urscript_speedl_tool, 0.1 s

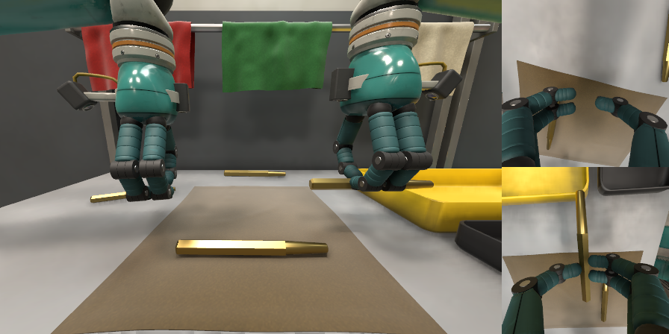R 136 72 210, 0 100 0, 0 0 -100, 8, tips 0 -14 130, 12 12 130, -12 11 131. L -115 83 218, 1 100 0, -19 0 98, 25, tips 0 22 130, 12 -20 130, -12 -20 131. Base. Head 0 13. Camera 134, 0 22 98, 100 0 0

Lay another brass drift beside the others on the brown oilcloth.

speedl(in_tool([-0.126, 0.043, 0.034, 0.00, 0.00, 0.00]), a=5) # right
rq_move(255) # right
set_thumb([0.000, 0.000, 0.000]) # right
set_index([0.000, 0.000, 0.000]) # right
set_middle([0.000, 0.000, 0.000]) # right
speedl(in_tool([0.105, 0.106, -0.005, 0.01, 0.00, -0.19]), a=5) # left
rq_move(205) # left
set_thumb([0.000, 0.000, 0.000]) # left
set_index([0.000, 0.000, 0.000]) # left
set_middle([0.000, 0.000, 0.000]) # left
set_base([0.000, 0.000, 0.00])
set_head([0.00, 0.00])
